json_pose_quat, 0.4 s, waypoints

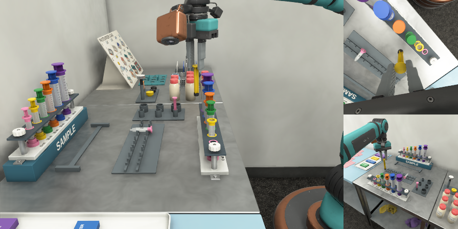R 612 -115 259, 0 -1 -100, -57 82 -1, 20. Camera 941 641 430, -29 -88 -36, -94 33 -4
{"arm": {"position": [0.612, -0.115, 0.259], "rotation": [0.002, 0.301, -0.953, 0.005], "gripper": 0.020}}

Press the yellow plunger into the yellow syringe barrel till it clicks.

{"arm": {"position": [0.593, -0.054, 0.222], "rotation": [-0.001, 0.265, -0.964, 0.000], "gripper": 0.000}}
